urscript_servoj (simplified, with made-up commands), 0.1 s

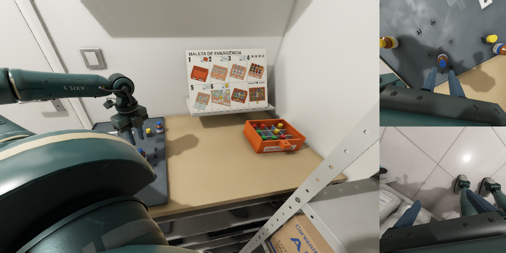R joints -58 4 9 81 -158 25 -39, -104 -300 478, -1 0 -100, -31 95 0, 110. L joints 56 122 -64 124 -78 77 -74, 229 494 966, 1 0 -100, 98 18 1, 28. Torso joints 369. Base. Head 46 35. Camera 91 63 1314, 57 58 -58, 72 -70 0
right: servoj([-1.0186, 0.0667, 0.1487, 1.4214, -2.7608, 0.4442, -0.6876])
right: rq_move(0)
left: servoj([0.9770, 2.1211, -1.1115, 2.1665, -1.3531, 1.3485, -1.2941])
left: rq_move(190)
set_torso([0.369])
set_base([0.000, 0.000, 0.0000])
set_head([0.7987, 0.6181])

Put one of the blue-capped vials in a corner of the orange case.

left: servoj([0.9605, 2.1070, -1.1679, 2.1663, -1.3918, 1.2867, -1.2903])
left: rq_move(172)
set_base([0.000, 0.000, 0.0003])
set_head([0.7959, 0.6181])
